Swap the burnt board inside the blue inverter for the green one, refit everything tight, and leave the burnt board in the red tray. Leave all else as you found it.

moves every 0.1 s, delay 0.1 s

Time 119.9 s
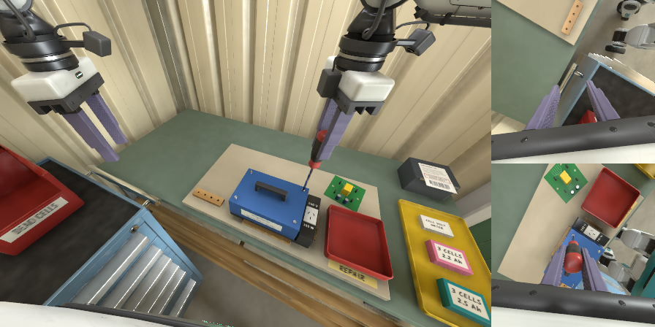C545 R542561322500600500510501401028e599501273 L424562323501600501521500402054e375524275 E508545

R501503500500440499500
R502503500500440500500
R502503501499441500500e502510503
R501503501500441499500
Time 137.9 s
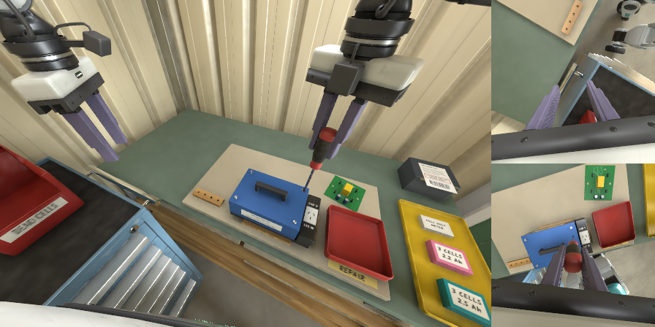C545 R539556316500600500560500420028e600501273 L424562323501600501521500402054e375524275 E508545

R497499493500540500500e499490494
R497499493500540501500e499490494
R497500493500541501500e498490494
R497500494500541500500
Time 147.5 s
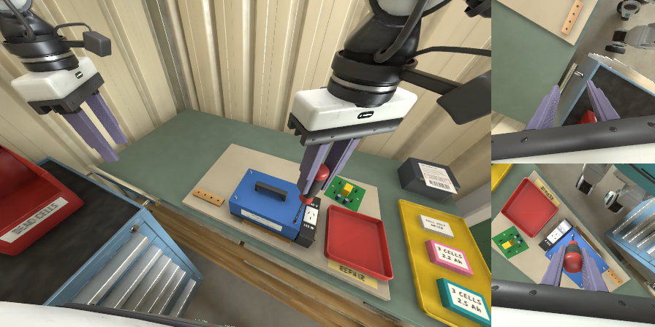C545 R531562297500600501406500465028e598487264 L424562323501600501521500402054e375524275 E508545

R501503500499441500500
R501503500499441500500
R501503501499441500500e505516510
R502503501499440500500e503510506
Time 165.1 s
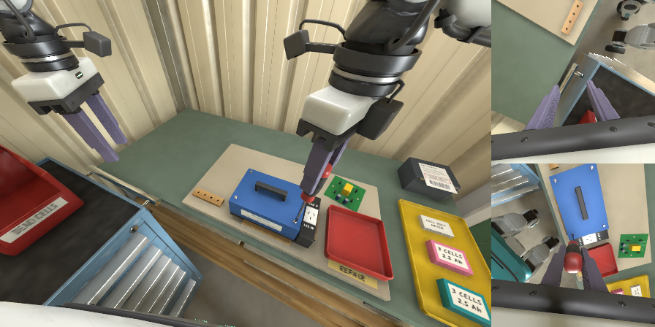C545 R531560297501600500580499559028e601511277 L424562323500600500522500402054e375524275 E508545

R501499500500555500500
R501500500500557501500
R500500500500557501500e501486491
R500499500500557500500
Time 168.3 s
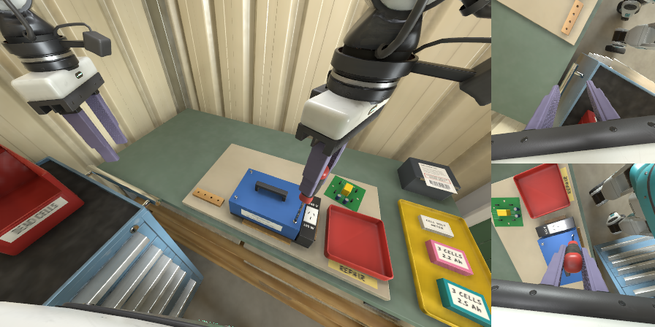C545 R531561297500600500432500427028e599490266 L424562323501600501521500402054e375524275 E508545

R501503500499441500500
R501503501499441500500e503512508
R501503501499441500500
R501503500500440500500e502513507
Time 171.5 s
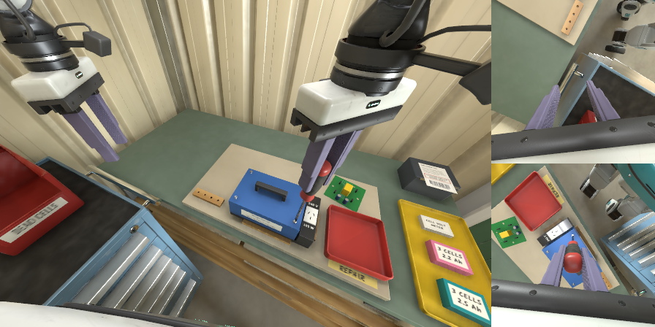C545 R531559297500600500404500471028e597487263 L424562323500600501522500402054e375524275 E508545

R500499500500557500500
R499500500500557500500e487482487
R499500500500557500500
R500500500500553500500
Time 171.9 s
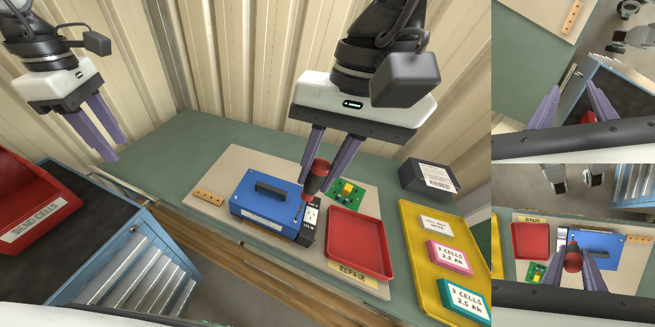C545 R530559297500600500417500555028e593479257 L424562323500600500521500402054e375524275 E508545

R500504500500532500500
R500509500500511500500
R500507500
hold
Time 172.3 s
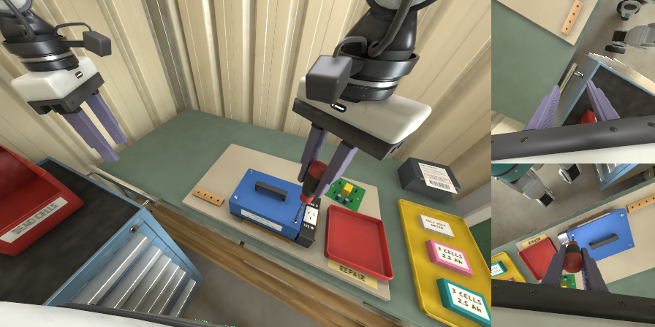C545 R530561297500600501445500584028e590475254 L424562323500600501521500402054e375524275 E508545

hold
R500504500500475500500e506507506
R501504500500450500500e512514512
R501503500499441500500e515519514
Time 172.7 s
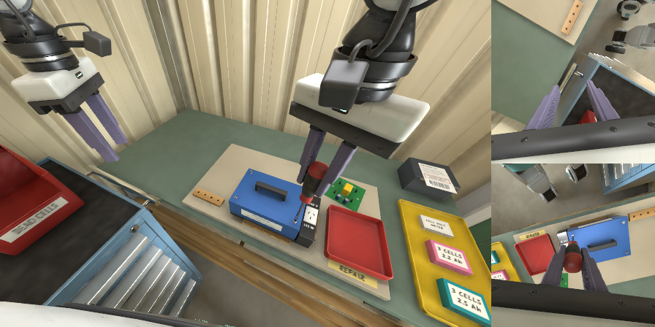C545 R530561297500600501426500567028e590476255 L424562323501600501521500402054e375524275 E508545

R501503500499441500500
R501503500499441500500
R501504500499441500500e512519513
R502504500499441501500e511518511
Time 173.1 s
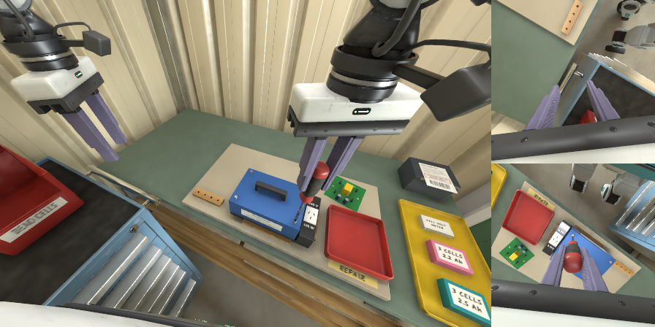C545 R530561297500600500401501485028e596484261 L424562323501600501522500402054e375524275 E508545

R502504500499440501500e510518511
R501504500499440500500
R501504500500441500500
R501504501499441500500
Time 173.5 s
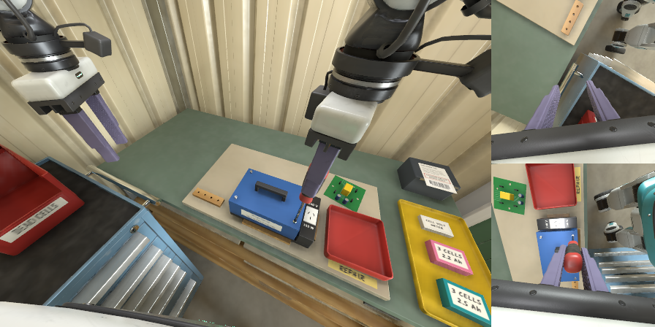C545 R531561297500600500450500413028e599491266 L424562323501600501521500402054e375524275 E508545

R501504501499441500500e504517510
R501504501499441500500e503515509
R501504500500441500500e503517509
R501504501499441500500e502517509
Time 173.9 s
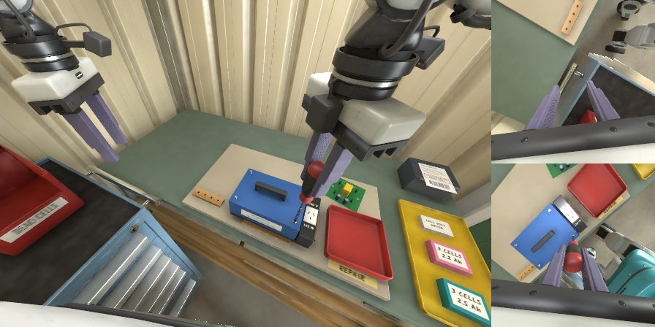C545 R531561297500600500536500407028e601498270 L424562323501600501521500402054e375524275 E508545

R501504501499440500500e501517509
R500504501500440500500e501516509
R500504500500441499500e500516509
R501504500500441499500e500516508
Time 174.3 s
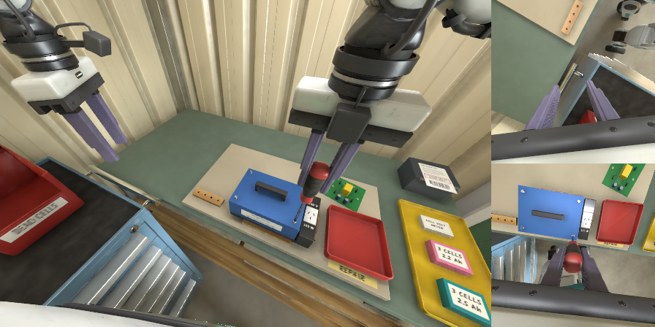C545 R531561297500600500595500470028e601504274 L424562324501600501521500402054e375524275 E508545

R501504501499441500500e500515507
R501504501499441499500
R500504500500445499500
R501504500500465499500
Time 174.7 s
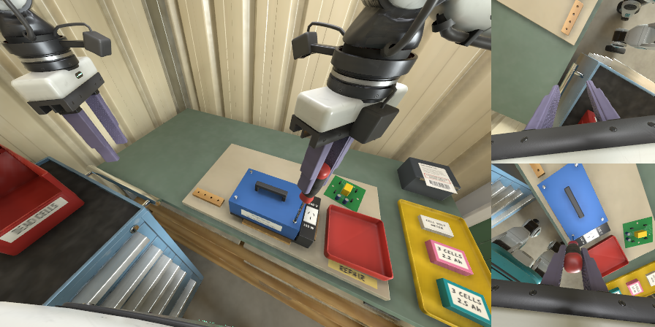C545 R530561297500600500584500554028e601510277 L424562323501600501521500402054e375524275 E508545

hold
hold
R501504500500499500500
hold
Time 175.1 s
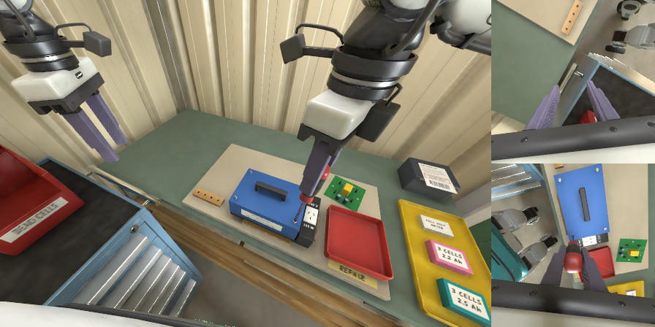C545 R530561297500600501572500570028e601512278 L424562323501600501521500402054e375524275 E508545

hold
R501503501499504499500
R501501501499508500500
R501498500500506500500
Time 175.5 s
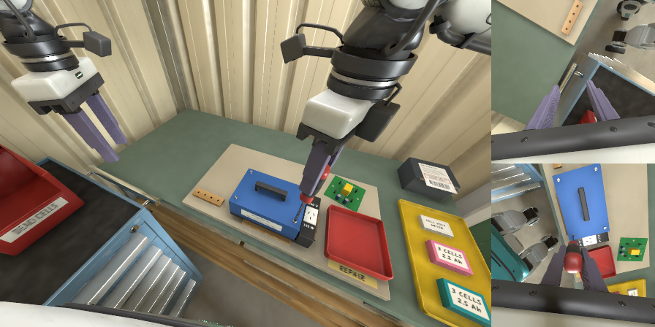C545 R530561297500600500575500567028e601512278 L424562323501600501522500402054e375524275 E508545

R501494500500503500500e499492497
R500486500500505500500e498483494
R500479500500510500500e498477491
R500476500500520500500e496477491
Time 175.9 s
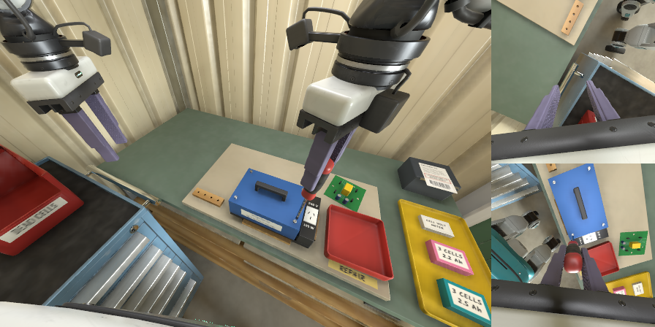C545 R531556297500600500580500560028e600509276 L424562323501600500522500402054e375524275 E508545

R500477500500528500500e496481492
R500486500500520500500
R500495500
hold
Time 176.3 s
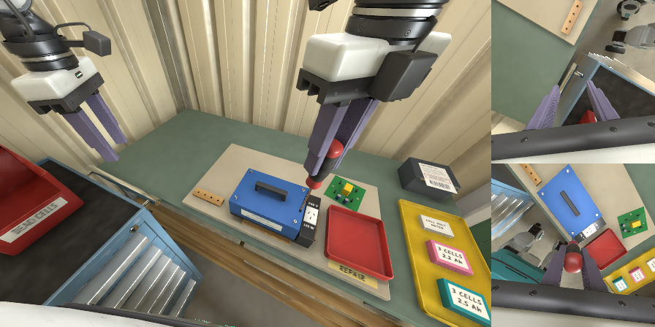C545 R531549297500600500594500533028e599500273 L424562323500600500522500402054e375524275 E508545

hold
B500500497
B500500488
B500500475
R501500500 L501500500 B500500463
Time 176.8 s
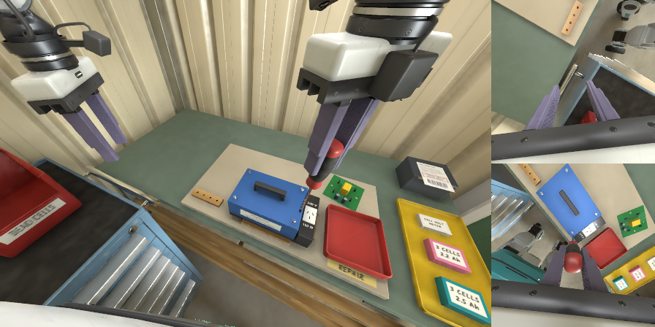C545 R531549297500600500594500533028e599500273 L424562323501600501522500402054e375524275 E508545

L502500500 B500500452
R501500500 B500500443
L501500501500501501500 B500500435
R501500499 B500500429
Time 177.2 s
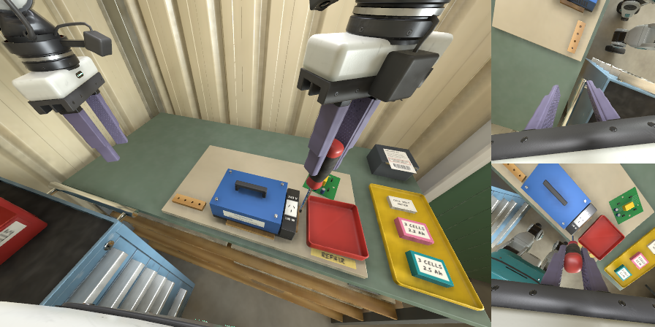C545 R531549297500600500594500533028e599501273 L425562323501600500521500402054e375524275 E508545

L501500500500500500500 B500500426
B500500426
B500500428
B500500432
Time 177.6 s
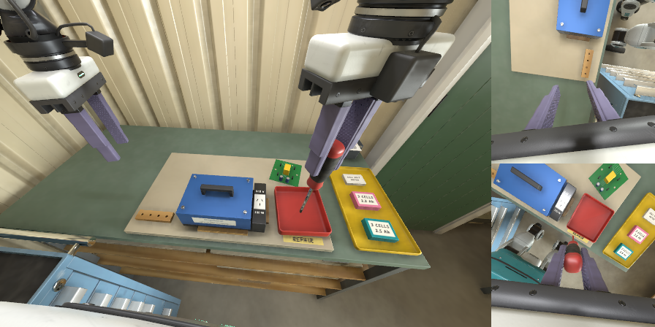C545 R531549297500600500594500533028e599501273 L425562324500600500521500402054e375524275 E508545

B500500438
B500500446
L499500500 B500500455
B500500467
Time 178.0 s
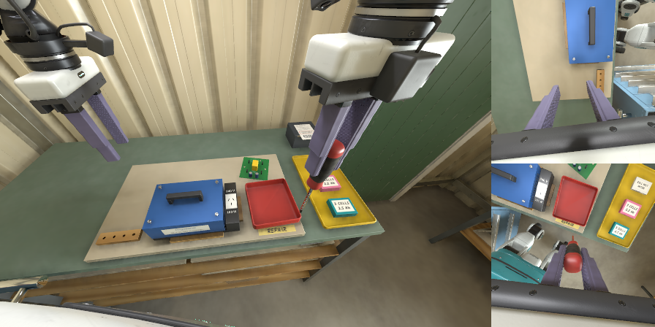C545 R531549297500600500594500533028e599501273 L425562324500600500521500402054e375524275 E508545

L499500499 B500500480
R499500501 B500500492
R498499501 L498500499
hold
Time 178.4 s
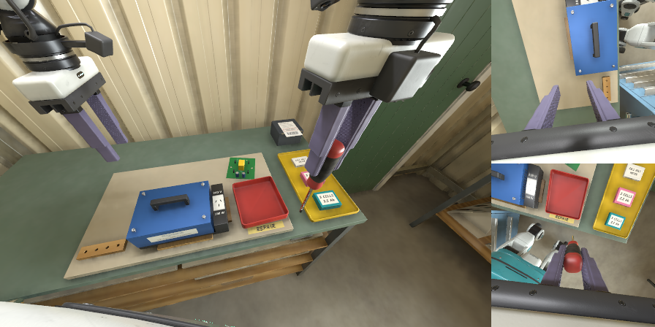C545 R531549297500600500594500533028e599501273 L424562323500600500521500402054e375524275 E508545

hold
hold
R513500511500504500500e507500495 L514512492500500500497
R526500522500509500500e512497489 L527525485500500500495
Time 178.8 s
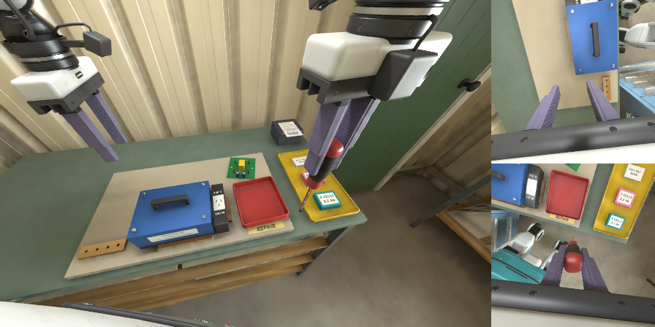C545 R531549298500600500594500533028e600500273 L425562323500600501521501402054e375525275 E508545

R531500526500510500500e513499489 L532529482
R530500526500510500500e511502492 L532528482
R530500525500510500500 L531528482499500499497
R530500525501510499500 L530528483
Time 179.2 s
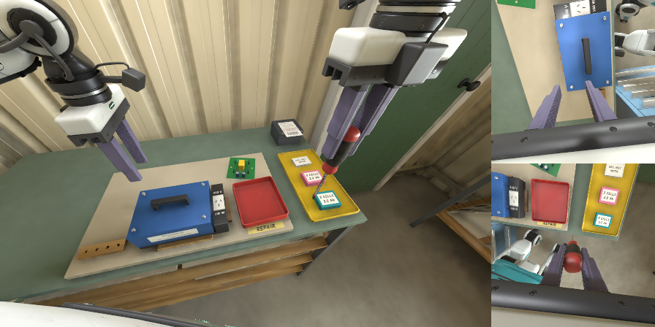C545 R543549308500600499598501520028e604501269 L437573316499600501521501402049e376526277 E508545

R530500525501510499500 L527524485
R529500525500510500500 L521518488
R529500526500510500500 L512510493
R528500524501510499500
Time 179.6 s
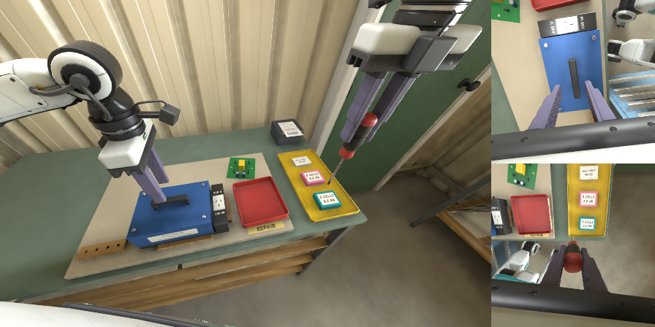C545 R556549319499600499600501505028e607503269 L449584310500600500521500402047e380528282 E508545

R517500514501506499500
hold
R500499500 L500500500
hold
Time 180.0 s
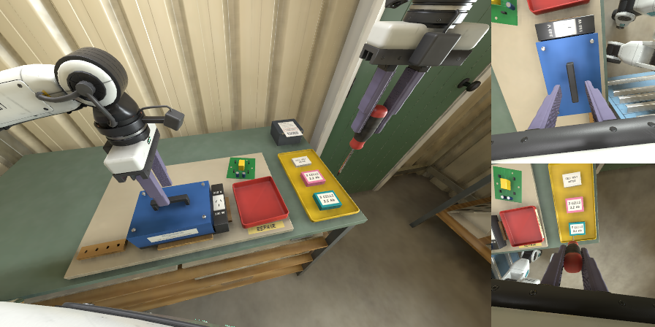C545 R564549326500600500600500495028e607504269 L450585309500600500521500402047e380529283 E508545

hold
hold
L499510500
L499519500
L500520501
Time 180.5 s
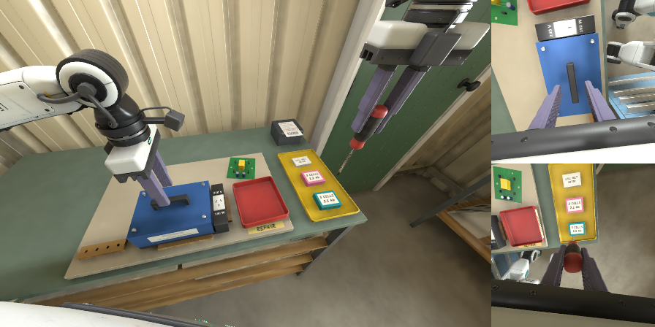C545 R564549326500600500600500495028e607504269 L450587309500600500521500402047e380529283 E508545

L500518501
L500517499
L500516500
L500510500
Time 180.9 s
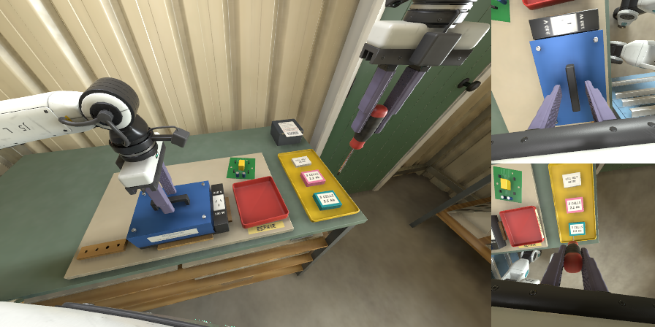C545 R564549326500600500600500495028e607504269 L450595309500600500521500402047e379533282 E508545

hold
hold
L500499500500500500460
L500500500500500500460
L500500500500500500460
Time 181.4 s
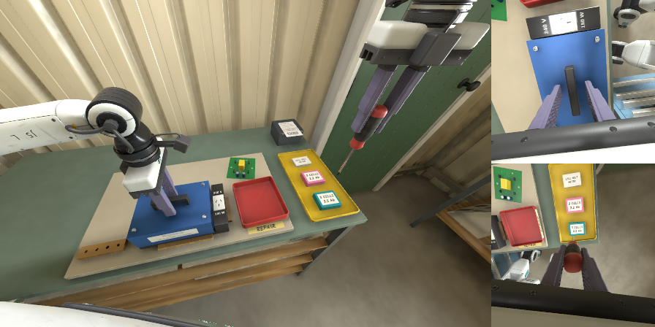C545 R564549326500600500600500495028e607504269 L450597309500600500521500402047e379534282 E508545

hold
L500500500500500500460
L500500500500500500479
hold
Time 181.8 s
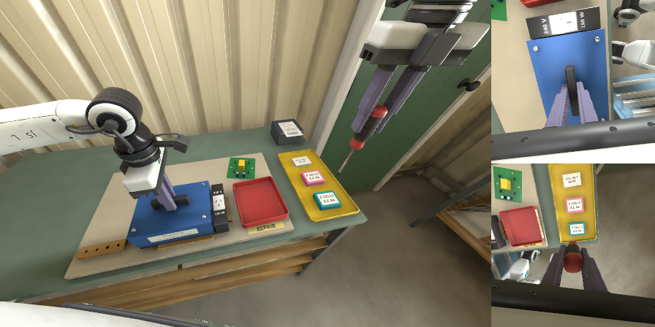C545 R564549326500600500600500495028e607504269 L450597309500600500521500402016e379534282 E508545

hold
L500499500
L500496500
L500493500
L500491500
L500490500
L500493500
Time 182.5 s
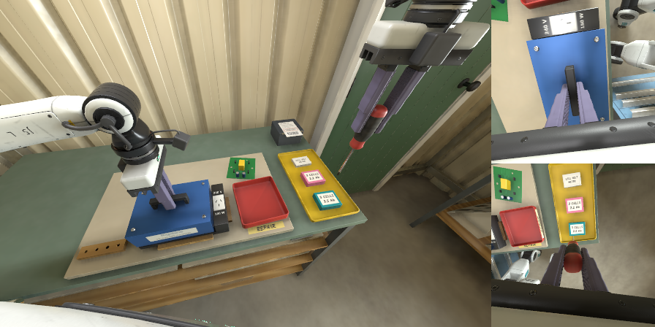C545 R564549326500600500600500495028e607504269 L450595309500600500521500402016e379533282 E508545

L500497500
hold
hold
L500482500e501489500
L500466500
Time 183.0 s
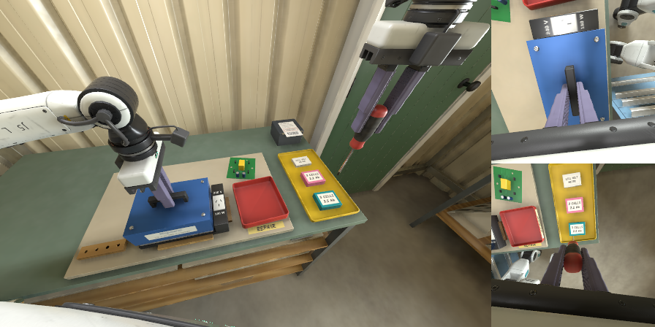C545 R564549326500600500600500495028e607504269 L449594309500600500521500402016e380532282 E508545

L499462502
L495467505
L485475514
L475484524
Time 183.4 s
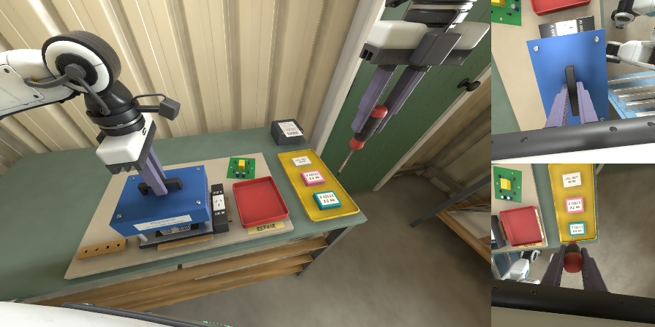C545 R564549326500600500600500495028e607504269 L448578311500600500521500402016e380526282 E508545

L467492532
L461497537
L459499539
L459500538
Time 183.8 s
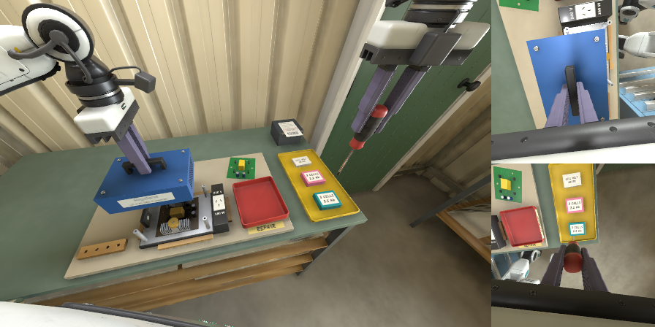C545 R564549326500600500600500495028e607504269 L435575323501600499521499402016e377527279 E508545

L460500538
L461501537e502498502
R500500500 L470508529
L480515520
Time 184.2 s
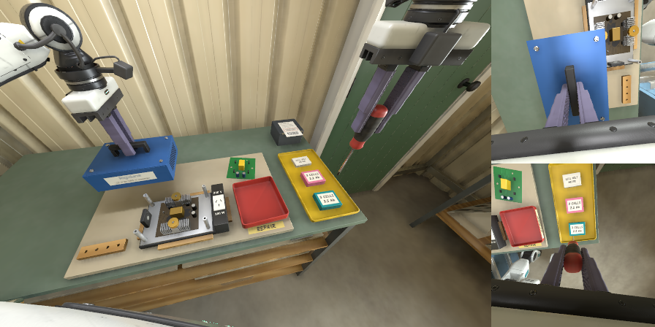C545 R564549326500600500600500495028e607504269 L417575340501600499521498402016e378528279 E508545

L489522511
L496525505
L499528501
L500529500
